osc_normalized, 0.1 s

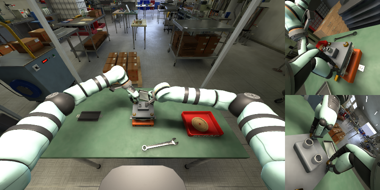R 505 -53 121, 0 0 -100, 96 29 0, 5, tips 10 28 104, 13 53 105, 6 38 53. L 506 51 120, -1 -1 -100, 46 89 -1, 4, tips 16 -29 103, 13 -52 105, 6 -38 53. Base. Head 0 42. Camera 119 1 597, 69 0 -73, 0 -100 0

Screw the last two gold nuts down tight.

[0.000, 0.000, 0.000, 0.000, 0.000, 0.000, 1.00, 0.000, 0.000, 0.000, 0.000, 0.000, 0.000, 0.000, 0.000, 0.000, 0.000, 0.000, 0.000, 0.010, 0.007, -0.015, 1.00, 0.000, -0.016, -0.007, 0.000, 0.000, 0.000, 0.000, 0.000, 0.000, 0.000, 0.000, 0.000, 0.000, 0.000]
